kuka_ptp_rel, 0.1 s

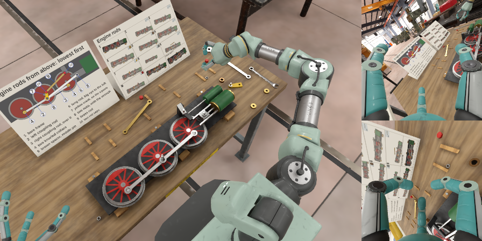R joints 98 71 -108 80 -99 45 9, 617 -529 158, 65 8 -75, -74 24 -62, 40, tips 0 -28 133, 25 14 132, -24 14 133. L joints 19 32 35 123 -115 99 -145, 459 306 316, 68 -73 -7, -74 -68 -2, 142, tips 0 82 147, 71 -41 147, -71 -41 147. Torso joints 368. Base. Camera 38 170 1071, 39 -37 -84, -69 -73 0

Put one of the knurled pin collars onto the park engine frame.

R: PTP_REL {A1 0.57, A2 0.62, A3 -0.80, A4 -2.42, A5 0.06, A6 4.81, A7 -4.03}
R: GRIP(39.6)
